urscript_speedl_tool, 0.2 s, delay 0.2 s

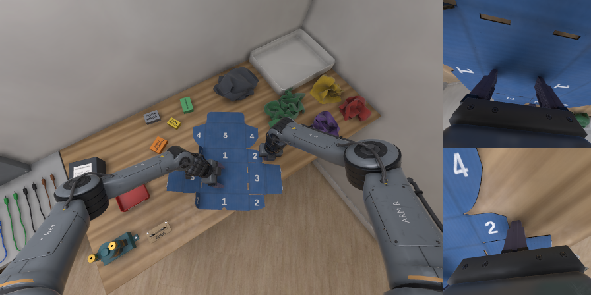R 215 888 296, 1 100 0, 100 -1 -2, 0. L -4 880 198, 48 88 -1, 2 0 100, 79. Base. Head 0 69. Camera 900, 0 93 36, 100 0 0

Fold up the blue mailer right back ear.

speedl(in_tool([0.000, -0.005, -0.015, 0.32, -0.02, 0.00]), a=5) # right
rq_move(255) # right
speedl(in_tool([0.000, 0.000, 0.000, 0.00, 0.00, 0.00]), a=5) # left
rq_move(40) # left
set_base([0.000, 0.000, 0.00])
set_head([0.00, 0.00])
